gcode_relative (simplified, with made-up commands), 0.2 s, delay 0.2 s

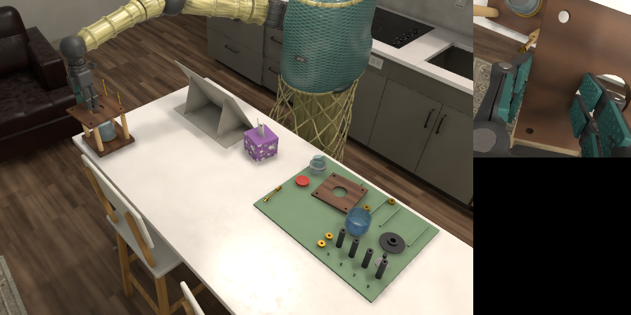R 976 -546 315, 1 0 -100, 16 99 0, 52. Base. Camera 1781 675 1250, -62 -40 -67, -55 84 1

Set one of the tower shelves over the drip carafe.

G91 G1 X0.0 Y0.8 Z0.4 A0.0 B0.0 C0.0 S42.1
M100 (base) 0.1 0.0 -2.2
